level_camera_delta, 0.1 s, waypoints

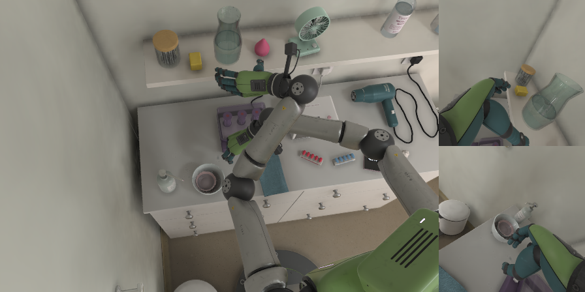R 75 1148 467, -4 100 -1, -92 -4 -40, 40, tips 15 20 124, 23 74 126, 7 74 125, -10 40 66, -22 40 59. L 62 791 604, -26 52 81, 96 1 29, 96, tips 15 16 121, 21 -110 122, 4 -111 123, -12 -111 119, -27 -105 102. Camera 1272, 1 91 41, 100 -1 0

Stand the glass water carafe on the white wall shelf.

done
